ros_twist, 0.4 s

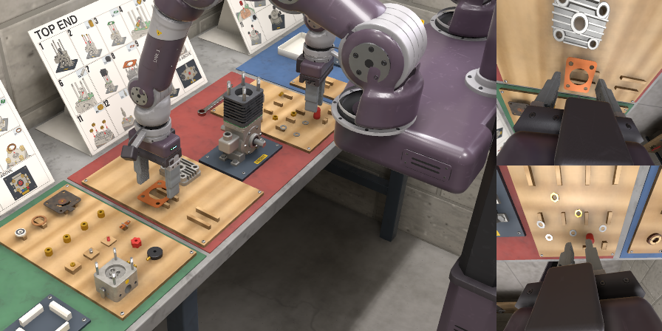R 378 -203 925, 0 0 -100, 17 -99 0, 25. L 483 236 909, 0 0 -100, -100 -1 0, 69. Base. Camera -291 1036 1771, 46 -66 -59, -82 -58 2

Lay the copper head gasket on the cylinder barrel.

right_twist: {linear: {x: 0.000, y: 0.000, z: 0.000}, angular: {x: 0.00, y: 0.00, z: 0.00}}
right_gripper: {position: 0.025}
left_twist: {linear: {x: 0.000, y: 0.000, z: -0.034}, angular: {x: 0.00, y: 0.00, z: 0.00}}
left_gripper: {position: 0.069}
cmd_vel: {linear: {x: 0.000, y: 0.000}, angular: {z: 0.000}}
